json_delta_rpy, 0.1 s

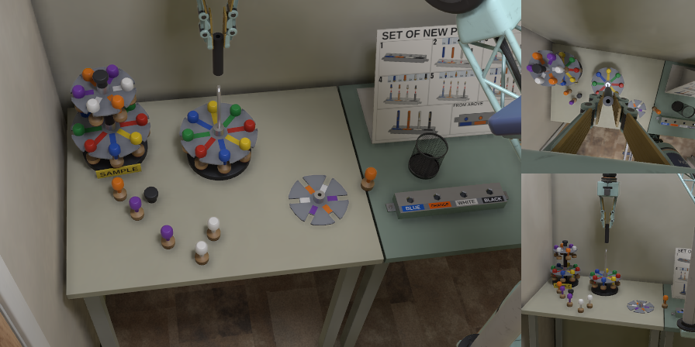R 682 636 1200, 0 0 -100, 0 -100 0, 22. Camera -424 761 2296, 55 -12 -82, -15 -99 5

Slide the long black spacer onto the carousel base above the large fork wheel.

{"arm": {"position": {"x": -1.6, "y": 0.0, "z": -3.5}, "grip": 0.12}}
